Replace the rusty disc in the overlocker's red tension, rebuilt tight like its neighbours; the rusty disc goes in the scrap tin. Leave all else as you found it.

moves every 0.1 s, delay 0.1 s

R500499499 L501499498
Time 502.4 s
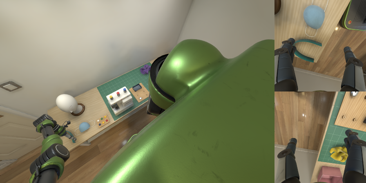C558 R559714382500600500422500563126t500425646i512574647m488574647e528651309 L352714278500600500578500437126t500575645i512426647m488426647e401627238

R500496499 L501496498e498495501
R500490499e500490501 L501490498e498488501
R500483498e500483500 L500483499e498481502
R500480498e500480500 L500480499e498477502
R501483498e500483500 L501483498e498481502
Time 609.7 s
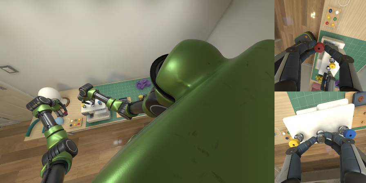C558 R389696340502600500599498512019t500482644i512518646m488518646e483643303 L348684313506598481470520593018t500518645i512483646m488483646e409629244

R501504499
R501506499t500519492i500481493m500481492
R501506499
R501506499
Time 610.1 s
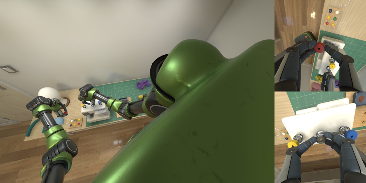C558 R389698340502600500599498512019t500482644i512518646m488518646e483643303 L348684313506598481470520593018t500518645i512483646m488483646e409629244

R501506499
R501505500
hold
R501501500
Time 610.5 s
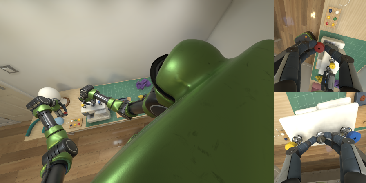C558 R389700340502600500599498512019t500482644i512518646m488518646e483643303 L348684313506598481470520593018t500518645i512483646m488483646e409629244

R501501499
hold
R501501499
R501502499
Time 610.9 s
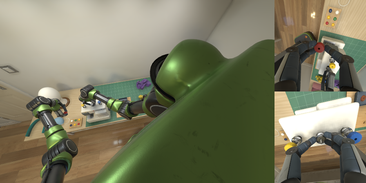C558 R389701340502600500599498512019t500482644i512518646m488518646e483643303 L348684313506598481470520593018t500518645i512483646m488483646e409629244

R501504499
R501504499
R501504499
R501504499
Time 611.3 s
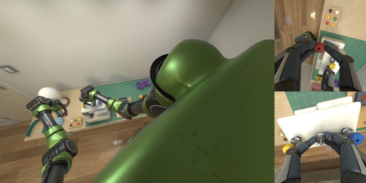C558 R389703340502600500599498512019t500482644i512518646m488518646e483643303 L348684313506598481470520593018t500518645i512483646m488483646e409629244

R501504499
R501503500
hold
hold
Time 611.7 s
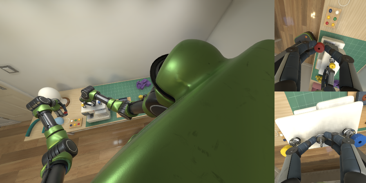C558 R389704340502600500599498512019t500482644i512518646m488518646e483643303 L348684313506598481470520593018t500518645i512483646m488483646e409629244

R501500499
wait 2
Rt500510497i500491497m500490497
R501500499500499500500t500499500i500499500m500499500
Rt500499500i500501500m500502500
R501498499t500498500i500503500m500503500
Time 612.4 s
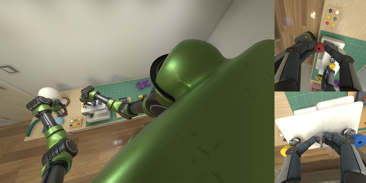C558 R389704340502600500599498512022t500480645i512518646m488519646e482643303 L348684313506598481470520593018t500518645i512483646m488483646e409629244

R501490499500499500500t500498500i500504500m500504500
R501479499
R501470500
R503465500t500498500i500502500
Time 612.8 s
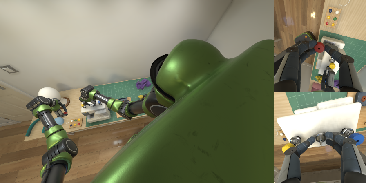C558 R389699340502600500599498513028t500477645i512522646m488523646e483643303 L348684313506598481470520593018t500518645i512483646m488483646e410629244

R510459502i500502500m500501500
R522456504t500498500m500501500
R542466508
R561482512m500501500
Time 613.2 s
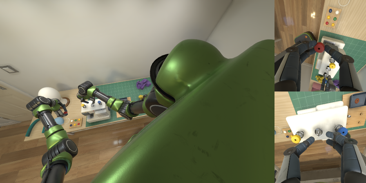C558 R395685341502600500599498513031t500475645i512524646m488524646e487645302 L348685313506598481470520593018t500518645i512483646m488483646e410629244

R574496514500500499500
R578503515
R575514515
R570527514500500498500
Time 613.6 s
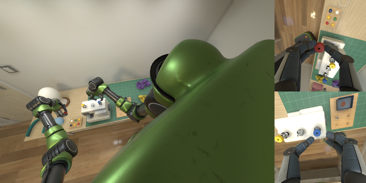C558 R420685346502600500599498513032t500475645i512524646m488524646e503652298 L348684313506598481470520593018t500518645i512483646m488483646e409629244

R560543512
R548556509
R535567506
R525573504501501499500
